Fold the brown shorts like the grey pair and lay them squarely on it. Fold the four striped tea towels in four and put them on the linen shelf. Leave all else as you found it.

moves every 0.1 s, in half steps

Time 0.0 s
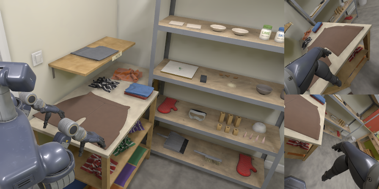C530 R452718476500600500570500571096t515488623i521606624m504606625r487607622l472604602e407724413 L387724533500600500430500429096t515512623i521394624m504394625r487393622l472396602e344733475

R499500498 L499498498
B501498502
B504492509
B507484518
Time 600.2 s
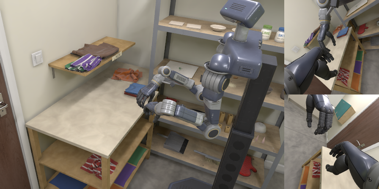C530 R520699555483598491432482429037t515521624i521573625m504573625r487573622l473575610e611689588 L530695521486596524530527409037t515479625i521428625m504428625r487427622l472425609e604692501

R502536501e498540501 L502536501e498540499
R502536499e498540501 L502538499e499540498
R502540499e500540500 L502540499e500540500
R502538499e500540500 L502538499e499540498
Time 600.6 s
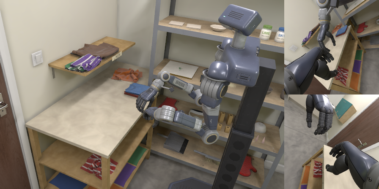C530 R520707555483598491432482429037t515521624i521573625m504573625r487573622l473575610e611698588 L530704521485596524530527408037t515479625i521428625m504428625r487427622l472425609e604701501

R504538501e500540500 L504536501e499540498
R502540501e500540500 L502540501e500540500
R502540501e500540500 L502540499e500540500
R502538499e498540501 L502538499e499540498
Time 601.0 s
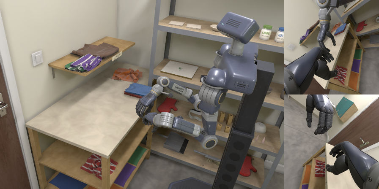C530 R520716556483598491432482429037t515521624i521573625m504573625r487573622l473575610e611707588 L530713521485596524530527409037t515479625i521428625m504428625r487427622l472425609e604710501

R502536499e498540499 L502536499e499540498
R502536499e498540499 L502538499e499540498
R502536499e498540501 L502538501e499540498
R502538501e498540501 L502538501e499540498
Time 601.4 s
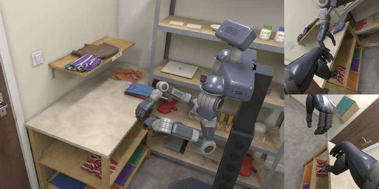C530 R520725555483598491432482429037t515521624i521573625m504573625r487573622l473575610e611716588 L530721521485596524530527409037t515479625i521428625m504428625r487427622l472425609e604719501

R502542501e500540500 L502540499e500540500
R502540499e500540500 L502540499e500540500
R502538499e498540501 L502538501e499540498
R502536499e498540501 L502536501e499540496
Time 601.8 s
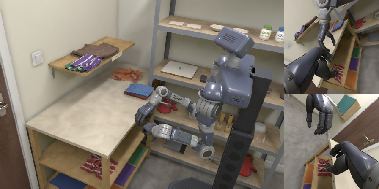C530 R520734555483598491432482429037t515521624i521573625m504573625r487573622l473575610e611725588 L530730521485596524530527409037t515479625i521428625m504428625r487427622l472425609e604728501

R502538501e500540500 L502538499e500540500
R502538501e500540500 L502538499e500540500
R502540499e500540500 L504540499e500540500
R502540499e500540500 L502540499e500540500
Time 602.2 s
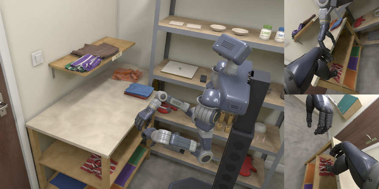C530 R520743555483598491432482429037t515521624i521573625m504573625r487573622l473575610e611734588 L530739521485596524530527409037t515479625i521428625m504428625r487427622l472425609e604737501

R502536499e498540501 L502536501e498540499
R502536501e498540501 L502536501e497540497
R502540501e500540500 L502540499e499540498
R502540499e500540500 L502538499e499540498
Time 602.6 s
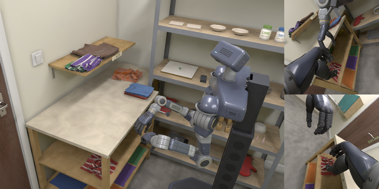C530 R520751556483598491432482429037t515521624i521573625m504573625r487573622l473575610e611742588 L530748521485596523530527408037t515479625i521428625m504428625r487427622l472425609e604746500

R502538499e500540500 L502538501e500540500
R502536499e498540499 L502538501e499540498
R502538501e500540500 L502538499e499540498
R502540501e500540500 L502540499e500540500
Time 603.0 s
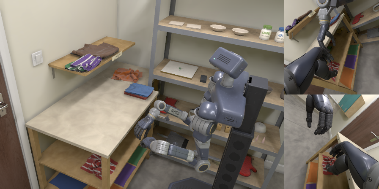C530 R520760555483598491432482429037t515521624i521573625m504573625r487573622l473575610e611751588 L530757521485596524530527409037t515479625i521428625m504428625r487427622l472425609e604754500

R502540499e500540500 L502540499e500540500
R502536499e498540501 L502536501e498540499
R502532499e496538499 L502532501e495542495
R502526501e494538500 L502526499e492542492
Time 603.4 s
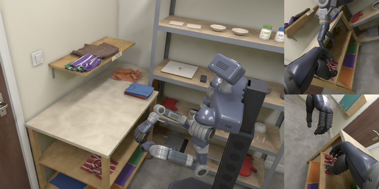C530 R520769555483598491432482429037t515521624i521573625m504573625r487573622l473575610e611760588 L530765521485596524530527409037t515479625i521428625m504428625r487427622l472425609e604763500

R502520499e496528499 L502520499e494530493
R502514499e498516501 L502514499e499516498
Re500506500 L502508499e500506500
hold
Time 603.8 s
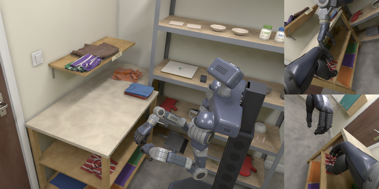C530 R520772555483598491432482429037t515521624i521573625m504573625r487573622l473575610e610764588 L530768521485596524530527409037t515479625i521428625m504428625r487427622l472425609e603768499

hold
hold
R502506499 L502504501
R502514501e500514500 L502512501e500512500
R502524501e498526501 L502522499e498526499
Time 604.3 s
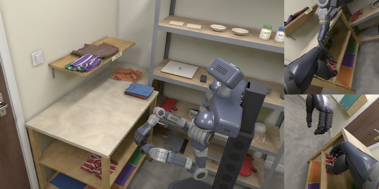C530 R520773555483598491432482429037t515521624i521573625m504573625r487573622l473575610e611765588 L530770521485596524530527408037t515479625i521428625m504428625r487427622l472425609e603769500

R502532499e498534501 L502532499e497536497
R500538500e498538501 L500540500e500538500
R502546499e502542499 L502548499e503540505
R502552501e504544501 L502552499e506540507
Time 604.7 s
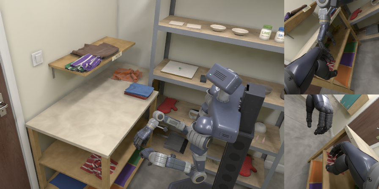C530 R520782555483598491432482429037t515521624i521573625m504573625r487573622l473575610e611774588 L530779521485596524530527409037t515479625i521428625m504428625r487427622l472425609e604777500

R502546501e502542501 L502544501e502540501
R500538500e500540500 L502538501e499540498
R500538500e498540499 L502538499e499540498
R502540499e500540500 L500540500e500540500
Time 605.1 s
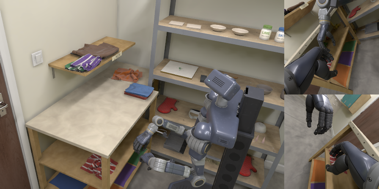C530 R520792555483598491432482429037t515521624i521573625m504573625r487573622l473575610e611783588 L530789521485596523530527409037t515479625i521428625m504428625r487427622l472425609e604786501

R502538499e500540500 L500538500e499540498
R502538501e500540500 L502538499e500540500
R502538499e498540501 L502538501e500540500
R502540499e500540500 L502540501e500540500
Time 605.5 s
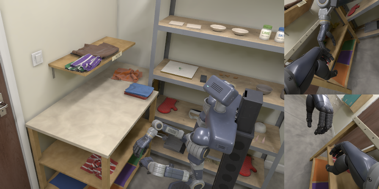C530 R520801555483598491432482429037t515521624i521573625m504573625r487573622l473575610e611792588 L530797521485596524530527408037t515479625i521428625m504428625r487427622l472425609e604795501

R500538500e498540501 L502538499e499540498
R502538501e498540501 L502538499e499540498
R502540501e500540500 L500540500e500540500
R502538499e499540498 L500538500e498540499
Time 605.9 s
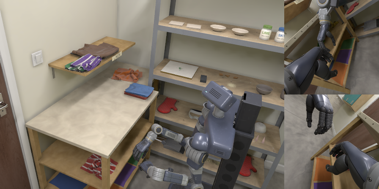C530 R520810555483598491432482429037t515521624i521573625m504573625r487573622l473575610e611801588 L530806521485596524530527409037t515479625i521428625m504428625r487427622l472425609e604804501

R500536500e498540499 L502536499e498540499
R500538500e498540501 L502538499e500540500
R502540499e501540502 L502540501e502540499
R502540499e500540500 L502540501e500540500
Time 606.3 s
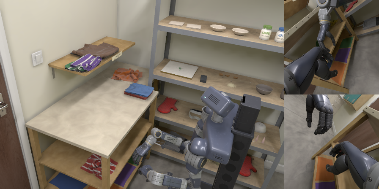C530 R520819555483598491432482429037t515521624i521573625m504573625r487573622l473575610e611810588 L530815521485596524530527409037t515479625i521428625m504428625r487427622l472425609e604813500

R502538501e500540500 L502538499e498540499
R502538501e500540500 L500538500e499540498
R500536500e498538501 L500536500e497540497
R500528500e494538500 L502528499e494542493
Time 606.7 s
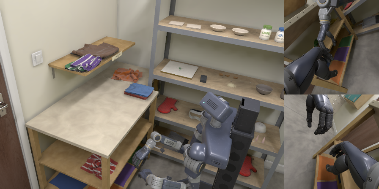C530 R520828555483598491432482429037t515521624i521573625m504573625r487573622l473575610e611819588 L530824521485596524530527409037t515479625i521428625m504428625r487427622l472425609e604822500

R502518499e494530500 L502518499e494532493
R502508499e498514499 Le497516497
hold
hold
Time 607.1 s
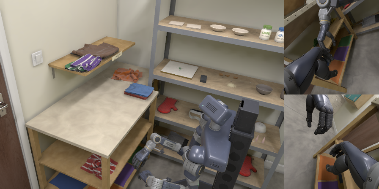C530 R520830555483598491432482429037t515521624i521573625m504573625r487573622l473575610e610823588 L530826521485596524530527409037t515479625i521428625m504428625r487427622l472425609e603826499

hold
hold
B505500500
B518500500
B533501501
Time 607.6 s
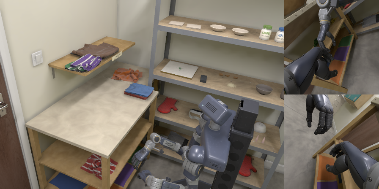C530 R518829556482598491432481429037t515521624i521573625m504573625r487573622l473575610e607822589 L528826522485596524530527409037t515479625i521428625m504428625r487427622l472425609e600826501

L497504503 B546501501
B553501501
B555502500
B551502500
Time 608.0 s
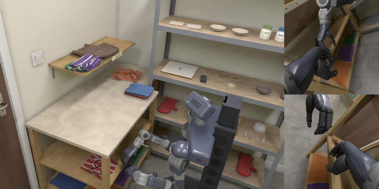C530 R496830565483598491432482429037t515521624i521573625m504573625r487573622l473575610e587822597 L507826531485596523530527409037t515479625i521428625m504428625r487427622l472425609e580826509

B543501501
B530500501
B514500500
Rl500501500
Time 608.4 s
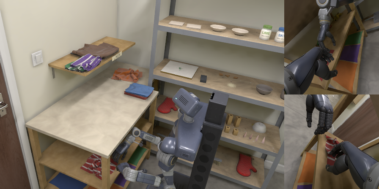C530 R483830570483598491432482429037t515521624i521573625m504573625r487573622l473575610e574822602 L494827536486596523530527409037t515479625i521428625m504428625r487427622l472425609e567826514

hold
hold
hold
hold
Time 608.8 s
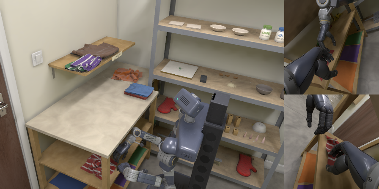C530 R484830569483598491432482429038t515520624i521573625m504573625r487573622l472575610e574822602 L494826535485596523530527409037t515479625i521428625m504428625r487427622l472425609e567826514

hold
hold
R493498498496498501500
R485500498495496503500
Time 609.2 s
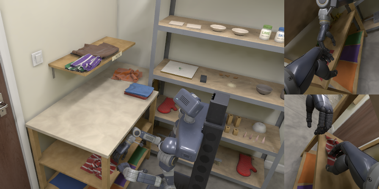C530 R483830569483598490432481429038t515520624i521573625m504573625r487573622l473576610e574822602 L494826536485596523530527409037t515479625i521428625m504428625r487427622l472425609e567826514

R479500497491492504500
R476500494487490505500
R476502494487490505500
R478504495487490505500
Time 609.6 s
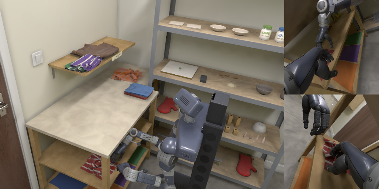C530 R478831568481596481438473426038t515520624i521573625m504573625r487573622l472576610e570821603 L494826536485596523530527409037t515479625i521428625m504428625r487427622l472425609e567826514

R483504498487490507500
R488506501487492505500
R492514500
R494520500499498502500
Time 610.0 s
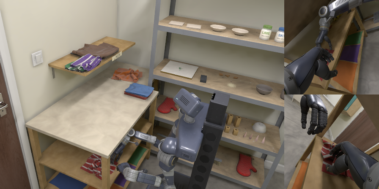C530 R474832567479593472443464426038t515520624i521573625m504573625r487573622l472576610e569821603 L494826536485596523530527409037t515479625i521428625m504428625r487427622l472425609e567826514

R498520499
R500516500500500500500
R500510500
hold
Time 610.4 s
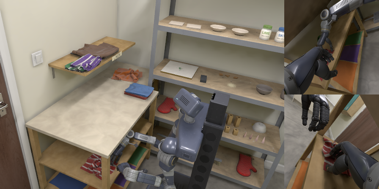C530 R474836567478593471444464426037t515521624i521573625m504573625r487573622l472576610e569821603 L494826536485596523530527409037t515479625i521428625m504428625r487427622l472425609e567826514

hold
R505502505
R509502512
R513502519
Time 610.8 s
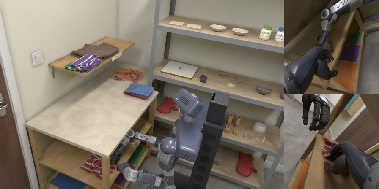C530 R475836569478593472444464425035t515523624i521573625m504573625r487573622l472576610e570821603 L494826536485596523530527409037t515479625i521428625m504428625r487427622l472425609e567826514

R517502525500498500500
R518502528
R518500528t500496501
R518500528500498500500t500495501
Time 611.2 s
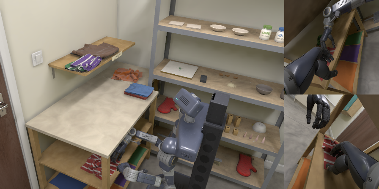C530 R478836575479593471445464425034t515524624i521573625m504573625r487573622l472576610e573822605 L494826536485596523530527409037t515479625i521428625m504428625r487427622l472425609e567826514

R516502529501498498500t500495501
R515502527505498497500t500494501
R517502526509498496500
R517504526509498494500t499493501
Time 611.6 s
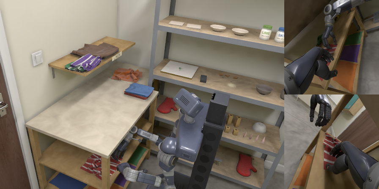C530 R482836581482595475445469423035t515523624i521573625m504573625r487573622l472576610e573822606 L494826536485596523530527409037t515479625i521428625m504428625r487427622l472425609e567826514

R515504525507498494500t499493501
R512504522507498496500t499492501
R510504516505500497500
R506504509503500497500t499491501
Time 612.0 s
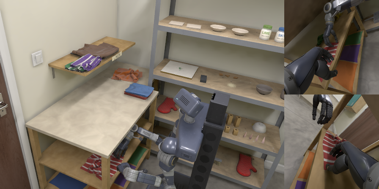C530 R484836585485596479444474421035t515523624i521573625m504573625r487573622l472576610e573822607 L494826536485596523530527409037t515479625i521428625m504428625r487427622l472425609e567826514

hold
Rt499491500
Rt499490500
hold
R502504501502498499500t500491501
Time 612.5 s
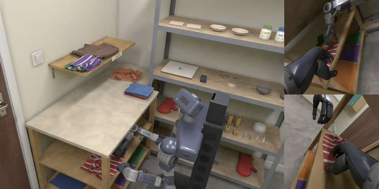C530 R484836585485597479444474421037t515521624i521573625m504573625r487573622l472576610e573822607 L494826536485596523530527409037t515479625i521428625m504428625r487427622l472425609e567826514

R503504503503498497500
R503504503507496494500
R505506505511492493500
R505506505513492493500
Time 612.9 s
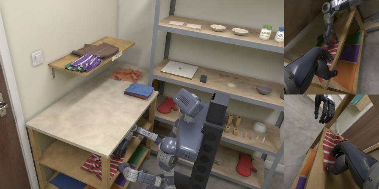C530 R485837585489598483447480418038t515520624i521573625m504573625r487573622l472576610e571821607 L494826536485596523530527409037t515479625i521428625m504428625r487427622l472425609e567826514

R505506505514494490500
R505506503514494490500
R503506503514494492500t500494501
R502506501513494493500
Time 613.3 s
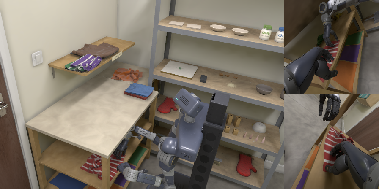C530 R486837586496600494450492414040t515518625i521573625m504573625r487573622l472576610e567819608 L494826536485596523530527409037t515479625i521428625m504428625r487427622l472425609e567826514

R502504501511496493500t500496500
R502504501
Rt500498500
hold
Rt499500500m500499500r500497500l500497500
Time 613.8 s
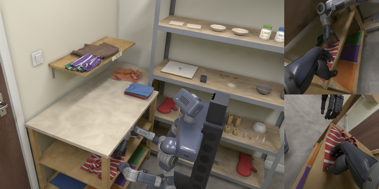C530 R486838587499600498451498413040t515518625i521573625m504573625r487573622l472575610e565818608 L494826536485596523530527409037t515479625i521428625m504428625r487427622l472425609e567826514

Rt500506499i500497500m500498499r500495500l500494500
Rt500509500i500492500m500495500r500494500l500493500
Rt500512500i500493500m500495500r500494500
Rm500496500r500495500l500495500
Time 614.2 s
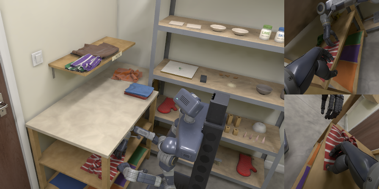C530 R486838587499600499451498413028t515524625i521566625m504568625r487566622l472569610e565818608 L494826536485596523530527409037t515479625i521428625m504428625r487427622l472425609e567826514

Rt500506500i500496500m500495500
Rt501504499i500499500m500499500r500496500l500495500
Rt501509497i500496499m500498499r500496500
Rt500504499i500499500m500499500
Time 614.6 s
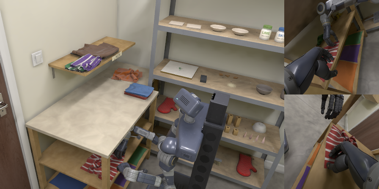C530 R486838587499600499451498413019t515530624i521563625m504566625r487561622l472563610e565819608 L494826536485596523530527409037t515479625i521428625m504428625r487427622l472425609e567826514

Rt501508498i500497499l500498500
Rt501510498i500495499m500497500
Rt501512497m500497499
Rt500498501i500501501m500499500r500499500l500499500
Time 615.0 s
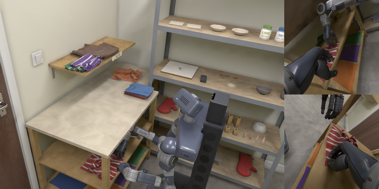C530 R486838587499600498451498413006t516540622i521559624m504563625r487560622l472562610e565819608 L494826536485596523530527409037t515479625i521428625m504428625r487427622l472425609e567826514

R499498498t500499501i500500501m500498500r500498500l500498500
Rt500500501i500499500m500498500r500497500
R499500498t500501500l500498500
R499500498r500497500l500498500
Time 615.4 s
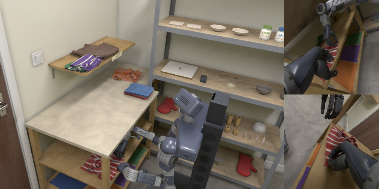C530 R486838587499600498451498413007t516538623i521558624m504561625r487557622l472560610e565818608 L494826536485596523530527409037t515479625i521428625m504428625r487427622l472425609e567826514

Rt499498500l500498500
Rt499498501i500501501
Rt499497501
hold
R502500499m500500501l500499500
hold
Rt500502499i500498499m500498500r500499500
R502500499499500502500t501507498i500496499m500497499
